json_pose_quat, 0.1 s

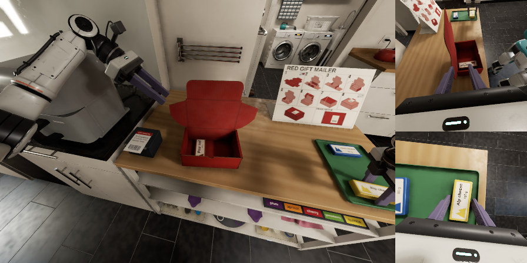R 336 -630 882, -10 -36 -93, -96 28 0, 67. L 576 122 1119, -7 -71 -70, -100 7 3, 44. Base. Head 0 45. Camera 152 0 1363, 71 0 -70, 0 -100 0
{"right": {"position": [0.336, -0.630, 0.882], "rotation": [0.152, 0.591, -0.784, 0.114], "gripper": 0.067}, "left": {"position": [0.576, 0.122, 1.119], "rotation": [0.291, 0.635, -0.670, 0.251], "gripper": 0.044}, "base": [0.000, 0.000, 0.000], "head": [-0.001, 0.781]}

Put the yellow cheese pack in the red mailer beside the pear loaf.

{"right": {"position": [0.335, -0.630, 0.882], "rotation": [0.151, 0.591, -0.784, 0.114], "gripper": 0.064}, "head": [-0.004, 0.780]}
